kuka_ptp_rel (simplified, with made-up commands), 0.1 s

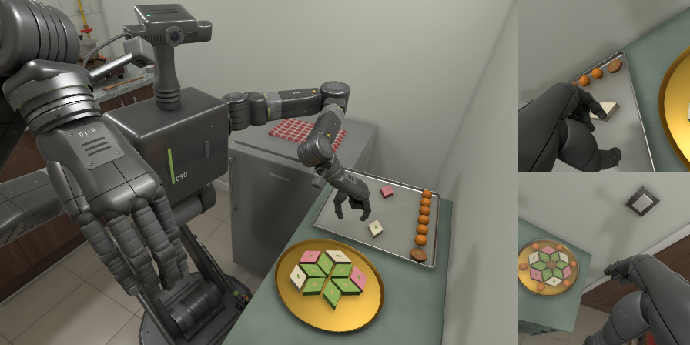R joints 120 55 -60 94 -94 113 -144, 424 -321 398, 0 0 -100, 100 0 0, 96, tips 15 -12 123, 21 106 124, 4 106 125, -13 107 122, -28 104 102. L joints 99 57 -100 130 46 -91 100, 451 250 62, 11 5 -99, -89 -43 -12, 28, tips 15 -17 125, 15 -77 126, 6 -43 74, -10 -41 66, -21 -39 59. Torso joints 278. Base. Camera 669 -420 655, -53 63 -57, 76 66 2

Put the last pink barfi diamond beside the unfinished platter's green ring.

L: PTP_REL {A1 -0.13, A2 3.41, A3 0.53, A4 -1.22, A5 0.68, A6 1.73, A7 -2.89}
